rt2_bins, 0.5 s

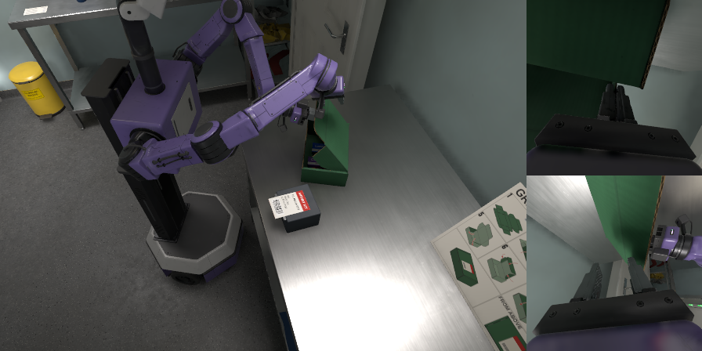R 630 28 1164, 24 50 -84, -97 3 -26, 48. L 618 117 1005, 97 3 -25, -5 100 -5, 6. Base. Camera 567 -845 1891, -12 60 -80, 99 16 -2

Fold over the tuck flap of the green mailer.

0 107 128 106 128 124 133 127 128 128 128 128 128 128 255 128 128 128
